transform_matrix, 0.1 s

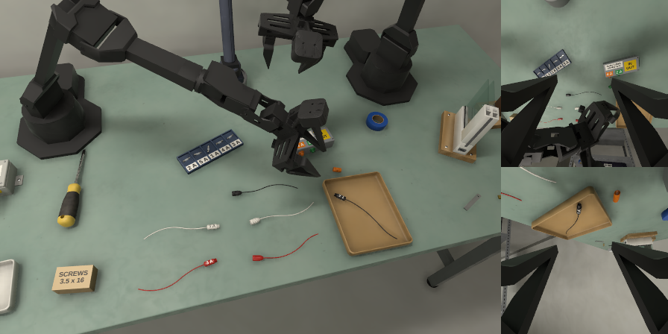R 385 117 123, 37 70 -61, -86 51 6, 66. L 210 77 239, -6 -13 -99, 23 96 -14, 66. Camera 755 -154 719, -54 17 -83, 24 97 4
right matrix: -0.352 -0.860 0.369 0.385 -0.505 0.507 0.699 0.117 -0.788 0.059 -0.613 0.123; gripper: 0.066
left matrix: -0.971 0.233 -0.057 0.210 0.239 0.963 -0.128 0.077 0.024 -0.138 -0.990 0.239; gripper: 0.066

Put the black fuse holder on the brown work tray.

done
